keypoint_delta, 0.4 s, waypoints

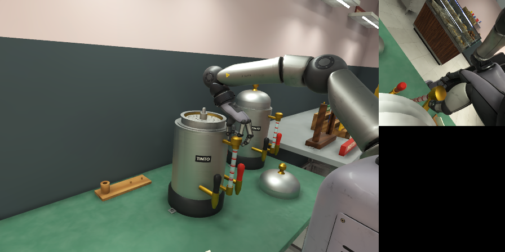R 163 240 685, 0 100 0, 78 0 -63, 34, tips 12 16 104, 21 62 105, 5 63 105, -8 34 55. Base. Camera 525, 2 29 96, 100 -7 0

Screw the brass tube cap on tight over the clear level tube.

R499499500485501453516500547t499500500i500500500m500500500r500500500 B500500500
